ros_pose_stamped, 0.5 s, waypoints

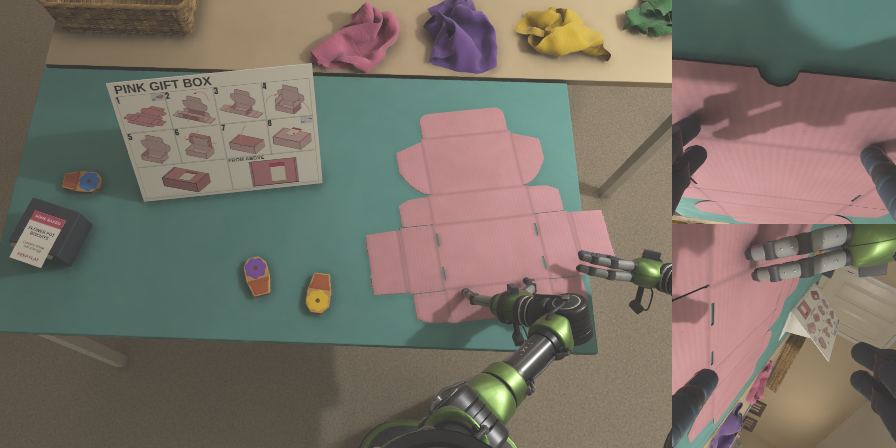R 537 -201 105, 28 93 -24, -44 35 83, 100, tips 0 -59 146, 12 58 147, -12 58 147. L 487 -37 20, 51 3 -86, -14 99 -4, 118, tips 0 68 145, 12 -70 146, -12 -66 147. Base. Camera 131 296 1309, 36 2 -93, 4 -100 0
right_pose: {position: {x: 0.5367, y: -0.2015, z: 0.1050}, orientation: {x: -0.099, y: 0.782, z: 0.561, w: 0.251}}
right_gripper: {position: 0.1004}
right_thumb: {thumb_x: 0.0000, thumb_y: -0.0594, thumb_z: 0.1456}
right_index: {index_x: 0.0115, index_y: 0.0581, index_z: 0.1466}
right_middle: {middle_x: -0.0115, middle_y: 0.0581, middle_z: 0.1466}
left_pose: {position: {x: 0.4865, y: -0.0374, z: 0.0201}, orientation: {x: -0.071, y: 0.962, z: -0.001, w: 0.263}}
left_gripper: {position: 0.1185}
left_thumb: {thumb_x: 0.0000, thumb_y: 0.0676, thumb_z: 0.1450}
left_index: {index_x: 0.0115, index_y: -0.0696, index_z: 0.1458}
left_middle: {middle_x: -0.0115, middle_y: -0.0664, middle_z: 0.1467}
base: {forward: 0.0000, left: 0.0000, turn_left: 0.000}

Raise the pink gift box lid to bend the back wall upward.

right_pose: {position: {x: 0.5421, y: -0.2025, z: 0.0927}, orientation: {x: -0.098, y: 0.769, z: 0.576, w: 0.259}}
right_gripper: {position: 0.1001}
right_thumb: {thumb_x: 0.0000, thumb_y: -0.0598, thumb_z: 0.1457}
right_index: {index_x: 0.0115, index_y: 0.0582, index_z: 0.1465}
right_middle: {middle_x: -0.0115, middle_y: 0.0582, middle_z: 0.1465}
left_pose: {position: {x: 0.3899, y: -0.0019, z: 0.0135}, orientation: {x: -0.020, y: 0.965, z: -0.019, w: 0.259}}
left_gripper: {position: 0.1034}
left_thumb: {thumb_x: 0.0000, thumb_y: 0.0664, thumb_z: 0.1453}
left_index: {index_x: 0.0115, index_y: -0.0639, index_z: 0.1477}
left_middle: {middle_x: -0.0115, middle_y: -0.0659, middle_z: 0.1466}
base: {forward: -0.0001, left: 0.0003, turn_left: 0.000}
